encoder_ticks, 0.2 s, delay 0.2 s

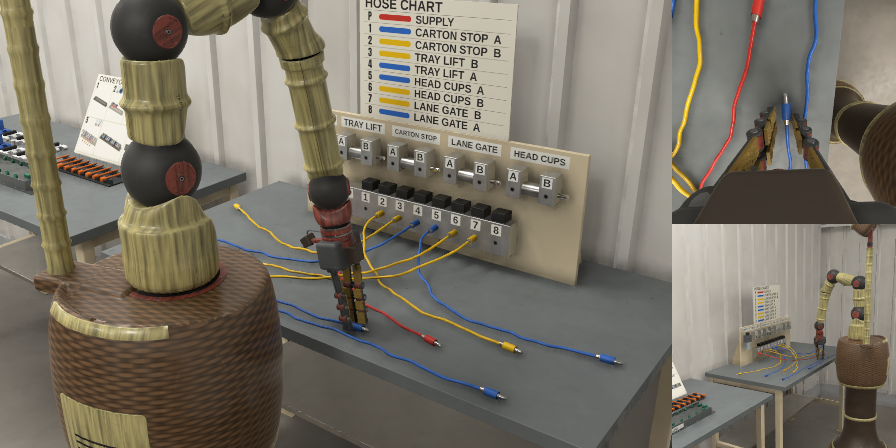R joints 25 2 66 101 -47 13 122, 347 -200 24, -3 -17 -98, -98 19 -1, 25. Torso joints 340. Base. Camera -930 -726 805, 85 37 -38, 39 -92 -2
2336,2066,2795,3193,1516,2199,3432,25,340,0,0,2048

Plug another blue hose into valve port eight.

2336,2075,2788,3195,1523,2199,3426,0,340,0,0,2048
